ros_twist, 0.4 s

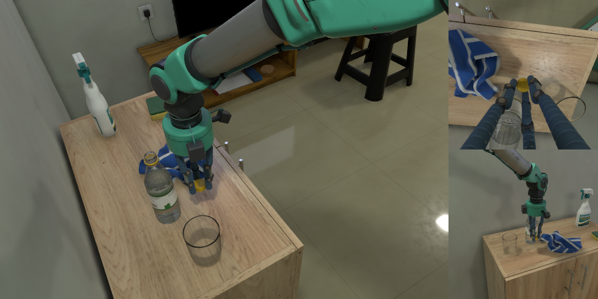R 428 804 893, 1 1 -100, 6 -100 -1, 30. Camera -75 538 1532, 68 26 -69, 28 -96 -8

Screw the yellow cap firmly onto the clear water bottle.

twist: {linear: {x: -0.026, y: 0.049, z: 0.234}, angular: {x: 0.00, y: 0.00, z: 0.22}}
gripper: {position: 0.000}
